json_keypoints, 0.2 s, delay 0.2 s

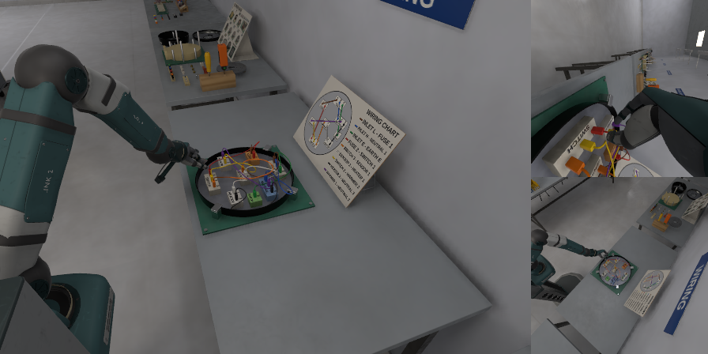R 570 -336 106, 11 -65 -75, 99 16 0, 7, tips 15 31 125, 16 63 125, 6 44 74. Base. Camera -309 -327 766, 74 -20 -65, -26 -97 0
{"arm": {"points": [557.3, -258.2, 196.1, 557.0, -338.3, 105.6, 583.9, -333.8, 105.7], "thumb": [14.9, 30.9, 124.6], "index": [15.7, 62.8, 125.4], "middle": [6.5, 43.5, 74.3]}, "base": [0.0, 0.0, 0.000]}

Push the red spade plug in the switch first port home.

{"arm": {"points": [558.4, -267.0, 184.8, 557.5, -348.1, 95.3, 585.1, -343.8, 95.4], "thumb": [14.9, 29.9, 124.6], "index": [15.6, 62.7, 125.3], "middle": [6.5, 43.9, 74.5]}, "base": [-0.1, 0.0, -0.001]}
